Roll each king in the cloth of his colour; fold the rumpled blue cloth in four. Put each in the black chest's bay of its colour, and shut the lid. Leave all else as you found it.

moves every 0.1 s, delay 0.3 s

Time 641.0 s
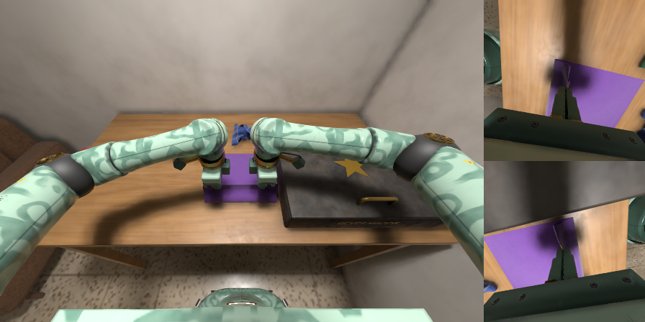C550 R518616324500600500500500400002e587558302 L481616323500600500500500600002e414567299 E500550

R500506522 L500505522
R500505523 L499505523
R500504523 L499505522
R500504522 L500505522
R501505521 L500505521
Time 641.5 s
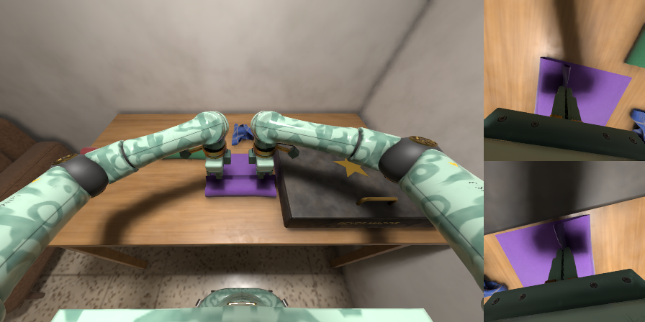C550 R518619336500600500500500400002e583560302 L481620336500600500500500600002e419569300 E500550

R501506518 L500506518
R500508510 L500508510
R500510502 L499510502
R500511498 L499511497
R500511496 L500511496
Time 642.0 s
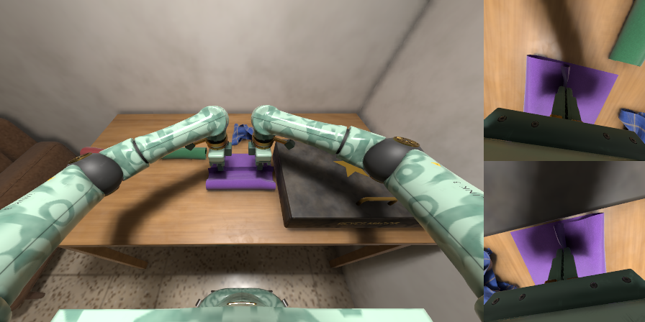C550 R518622347500600500499500400002e576562303 L481623347500600500500500600002e425569302 E500550

R501510495 L500510496
R501508495 L500508495
R500507494 L500506494
R500505493 L499505493e499507496
R500503495 L499503495
